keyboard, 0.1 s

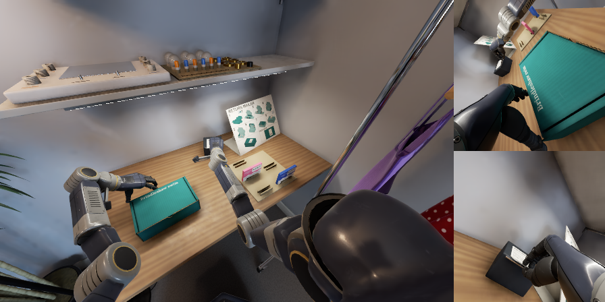R -80 558 706, -8 75 65, -8 -66 75, 0, tips 15 37 124, 21 52 126, 4 52 125, -13 50 122, -27 50 109. L -380 584 399, -12 98 17, -81 1 -59, 96, tips 15 12 123, 21 -106 124, 4 -106 126, -13 -107 122, -28 -103 103. Base. Camera 651, 0 64 77, 100 0 0

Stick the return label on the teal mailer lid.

R> r8 w3 x1 thumb 0 1 -1 index 0 -1 -1 middle 0 -1 0 L> x1
